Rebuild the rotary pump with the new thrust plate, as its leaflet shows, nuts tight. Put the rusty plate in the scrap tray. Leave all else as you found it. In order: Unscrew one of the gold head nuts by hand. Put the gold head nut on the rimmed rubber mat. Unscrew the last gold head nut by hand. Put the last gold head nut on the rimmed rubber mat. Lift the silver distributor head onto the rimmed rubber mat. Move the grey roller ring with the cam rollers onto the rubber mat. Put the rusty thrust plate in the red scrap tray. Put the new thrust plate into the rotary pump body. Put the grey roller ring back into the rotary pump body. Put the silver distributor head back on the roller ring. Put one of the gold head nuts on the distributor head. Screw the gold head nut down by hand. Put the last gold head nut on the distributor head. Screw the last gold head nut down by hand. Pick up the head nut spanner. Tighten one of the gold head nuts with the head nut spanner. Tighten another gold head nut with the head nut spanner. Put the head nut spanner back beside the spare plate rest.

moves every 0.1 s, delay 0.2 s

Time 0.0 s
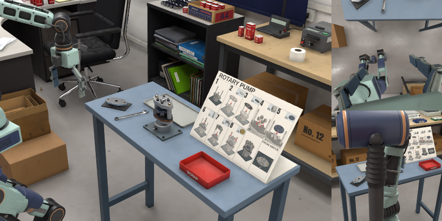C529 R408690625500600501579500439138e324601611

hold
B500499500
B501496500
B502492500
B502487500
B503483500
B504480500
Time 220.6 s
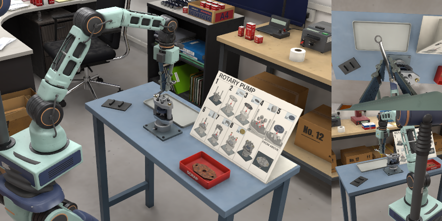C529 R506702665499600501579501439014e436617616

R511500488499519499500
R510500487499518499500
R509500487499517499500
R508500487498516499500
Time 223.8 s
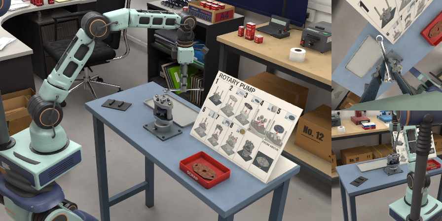C529 R525692641500600501500501400013e441619613

R511508477500516500500
R507505486499506500500
R503501494499502499500
R501500498
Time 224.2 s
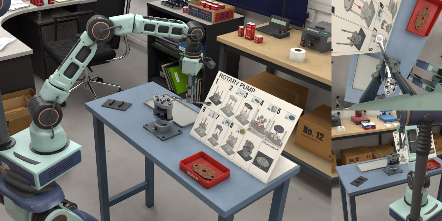C529 R531697628500600501467501406013e445621610

hold
hold
hold
hold
hold
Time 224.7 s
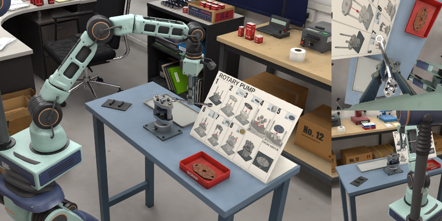C529 R532697627501600500466500406013e446621609

R500505507500490501500
R500511512501482501500
R500512509500488500500
R500509502500496499500
R499504501
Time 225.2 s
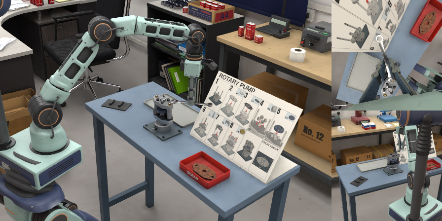C529 R532701630500600501482501402013e447622610

R498501500
R496500500
R493500499
R491499499
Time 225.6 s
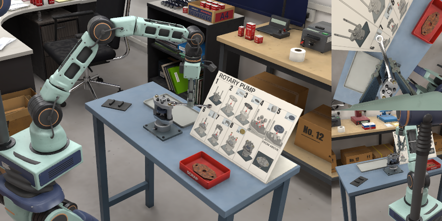C529 R531702630501600501483501401013e446622610

R491499499
R494500499500500501500
hold
hold
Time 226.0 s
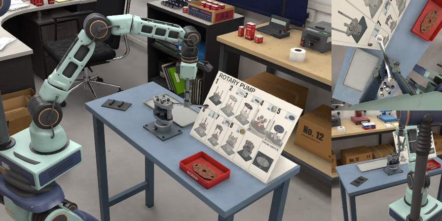C529 R528702630501600501483501401013e443619610

R497499494500510501500
R496499488500519501500
R494500486500523501500
R493500486499524501500
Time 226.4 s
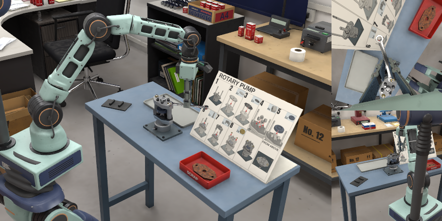C529 R528702628500600501473501404013e443619609

R491500486499523501500
R490499487499523501500
R489500487499524501500
R488500488499524502500
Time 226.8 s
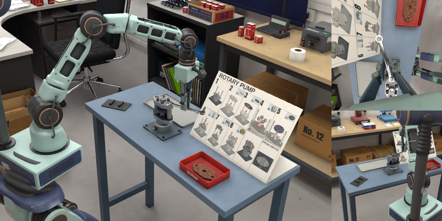C529 R525702622501600501442502419013e440616608

R487500489499524502500
R485499490500525502500
R485499491500524502500
R484499492500524502500
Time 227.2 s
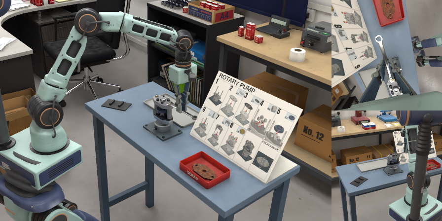C529 R521702618502600501417502444014e435614608

R483499494499525502500
R482499495499524502500
R484499497500520502500
R486499498500517502500
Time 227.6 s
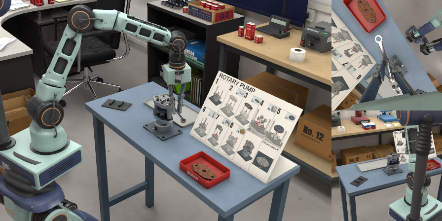C529 R515702615502600501403502476014e430611607

R487499499500516502500
R487499499500516502500
R486499500500516502500
R486499500501514502500
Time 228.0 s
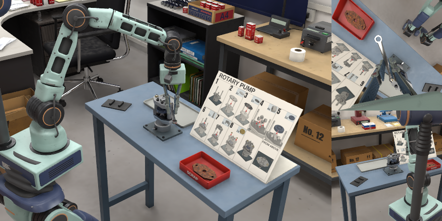C529 R511702614502600500400502499014e426609606

R489500500501509503500
R492500501500505503500
hold
hold
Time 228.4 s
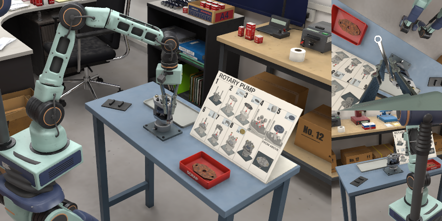C529 R509702614502600501401502513014e423608606

R490500501500509502500
R486500502500515502500
R483500503500517502500
R484500504500517502500
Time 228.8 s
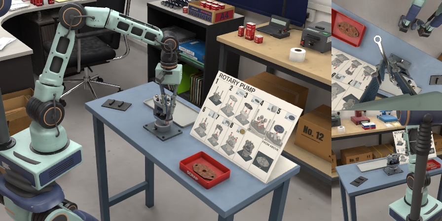C529 R508702614502600500402502521015e423608606

R487500503501511503500
R490500502501505503500
R492500502
hold
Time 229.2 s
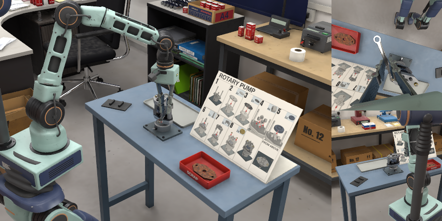C529 R505702615502600501407502537015e420607605

hold
R495500501500498503500
R498500500500493503500
R500500500500491502500
R502500499500492501500
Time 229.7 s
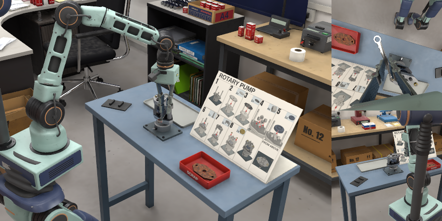C529 R505702615502600500406501535014e420607605

R502500497500494500500
R501500494
R500499492
R500499493
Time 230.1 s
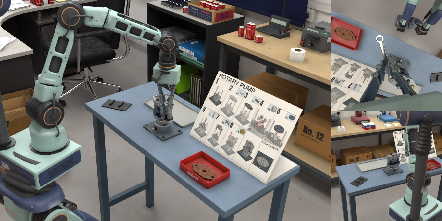C529 R506702614500600501403500524013e422607606

R500500496
hold
hold
R500499497
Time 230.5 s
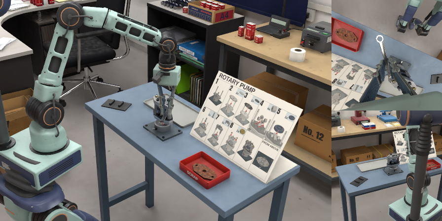C529 R506702611500600501403500524013e422607605

R500496494
R500489495
R499482500500497500500
R496474507500484500500
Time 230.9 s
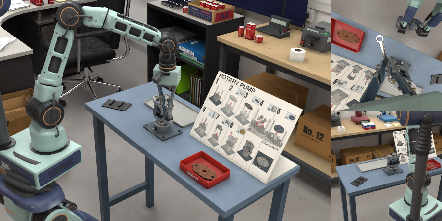C529 R506701610500600501403500524013e422607604

R493470513500470500500
R490479517500457500500
R487492521500448501500
R486499523500445501500
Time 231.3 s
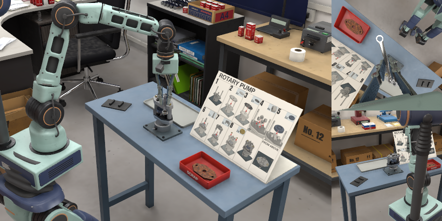C529 R504690613501600501400501492013e418605602

R487499522501445500500
R487499521501445500500
R486499522501445500500
R486498522500445500500
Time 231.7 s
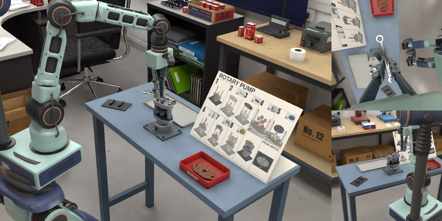C529 R498689623500600501440501420013e415604600

R486498522500445500500
R486499522500445501500
R486499522500444501500
R487498522501445500500
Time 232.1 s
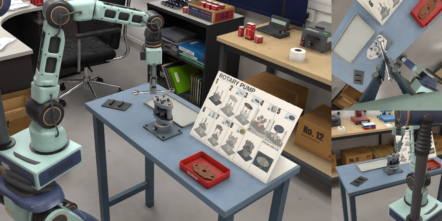C529 R492688633500600501520501402013e412603599

R487498522501445500500
R487499521500444500500
R486499522500444500500
R486498522501445500500
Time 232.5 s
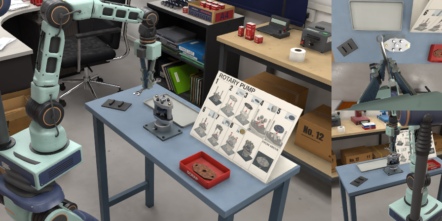C529 R486688643500600501587500450013e411603599

R486498522501445500500
R487498522501444500500
R487499522500444500500
R486499522500445500500
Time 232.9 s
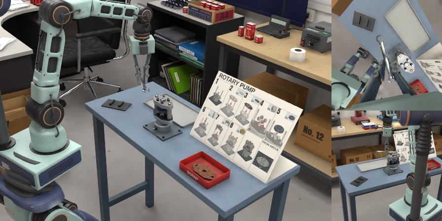C529 R480687653500600501595500532013e411603600

R486499522501445500500
R486502522501444500500
R487508521501445500500
R487523521500447500500
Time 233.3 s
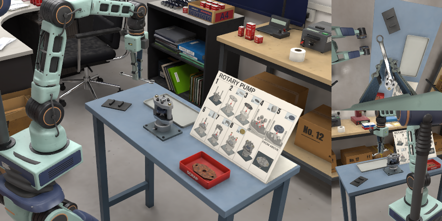C529 R474687662500600501538499592013e411604602

R488539519501452499500
R491552513501467500500
R495556506501482500500
R498551502501493500500
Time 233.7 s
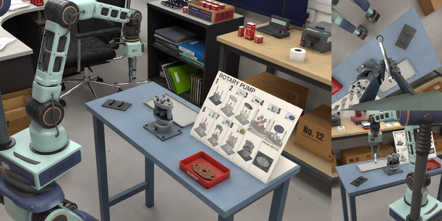C529 R469700671500600501464500593013e414605606

R499542500
R500536499
R500536499
R500536499
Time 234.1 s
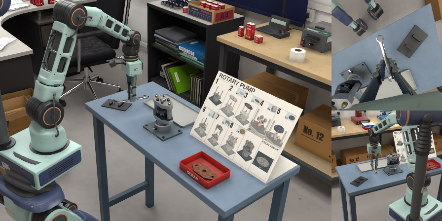C529 R468721672500600501455499589013e420608611

R500534500
R499527500
R500517500
R500507499
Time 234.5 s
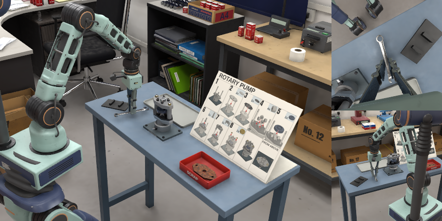C529 R468737672500600501455499589013e426612617

hold
R500500500500499500500
hold
hold
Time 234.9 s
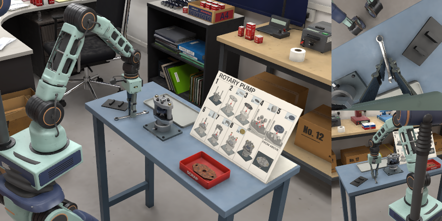C529 R468740672500600501455499589013e427614618

R500501500499500500517
hold
R500500500500500500500
hold
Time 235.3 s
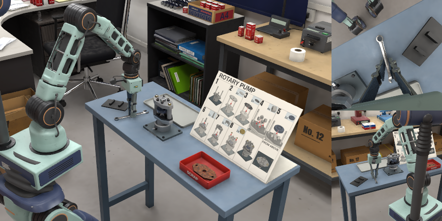C529 R468740672500600500455500589017e428614619

hold
hold
R500492500
R500480500500500500520
R500467500
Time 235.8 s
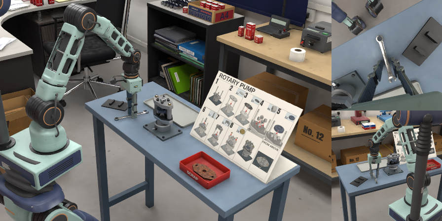C529 R468740672500600501455500589030e427614618

R500459500
R501455500
R501457500
R500465501
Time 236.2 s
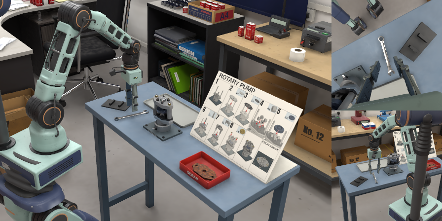C529 R468727672501600501455499589050e422610613

R500475501
R500487500
hold
hold
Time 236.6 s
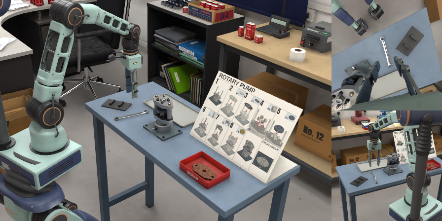C529 R468711672500600501455499589050e418607609

hold
hold
hold
hold
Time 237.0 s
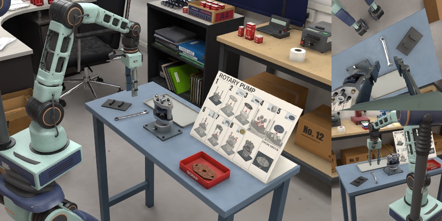C529 R468710672500600501455499589050e418607608

hold
hold
hold
hold
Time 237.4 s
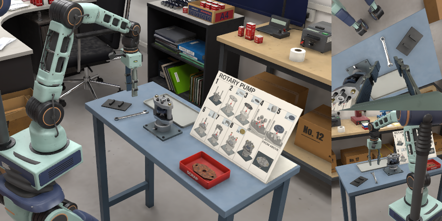C529 R468710672500600501455499589050e418607608

hold
hold
hold
hold
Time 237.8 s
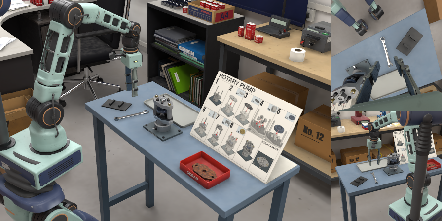C529 R468710672500600501455499589050e418607608

done
